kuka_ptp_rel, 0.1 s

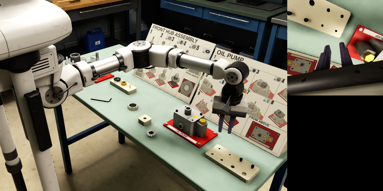R joints 8 96 90 76 84 92 66, 665 -434 94, 0 1 -100, -51 86 1, 22. Torso joints 631. Base. Camera -131 -783 717, 62 59 -51, 69 -72 1

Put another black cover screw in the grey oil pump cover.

PTP_REL {A1 2.05, A2 -0.19, A3 0.52, A4 -1.96, A5 0.20, A6 -0.30, A7 -10.19}
